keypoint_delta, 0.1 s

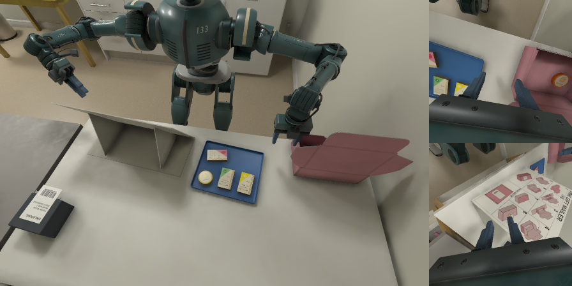R -532 559 615, 57 70 -42, 68 -69 -23, 30. L 249 621 415, 1 100 -1, 99 -1 -15, 63. Base. Camera 738, -1 83 55, 100 1 0

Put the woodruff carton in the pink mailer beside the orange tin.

R500500500 L431500509499501500499499500 B500500500
